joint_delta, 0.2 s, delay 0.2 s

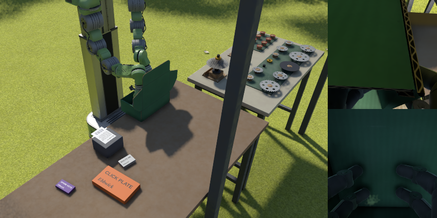R joints 9 5 47 62 53 -138 -48, 559 -276 797, 10 -1 -99, -3 100 -2, 44, tips 18 -34 145, 18 26 144, -18 27 146, -18 -27 145. L joints -44 -2 47 67 7 -101 -17, 545 -107 826, 61 -1 -80, -1 100 -2, 20, tips 18 19 145, 18 -18 152, -18 -16 146, -18 17 152. Torso joints 614. Base. Camera 1592 -1349 2002, -49 60 -63, 77 64 1

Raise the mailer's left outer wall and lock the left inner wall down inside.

R504495479509490529480505t500502501i500506503m500504501r500495501 L499505493494484504496480t501489495i500545476m500500500r500464480 T499 B500500500
